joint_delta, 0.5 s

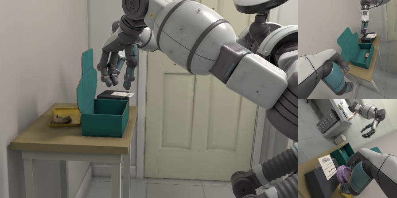R joints 116 48 -68 103 105 -63 -60, 764 -87 147, 39 15 -91, -23 97 6, 57, tips 22 20 153, 30 100 154, 6 93 154. L joints 105 75 -43 112 99 -80 -4, 660 371 227, -1 -1 -100, -76 66 0, 40, tips 21 -28 153, 30 -88 154, 6 -88 154. Torso joints 274. Base. Camera 531 1334 431, 4 -97 -25, -100 -5 3

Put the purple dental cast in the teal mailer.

R529416453561383546695485t502513498i500487499m500500500 L499500499500499501500501t500500500i500500500m500500500 T501 B500500500
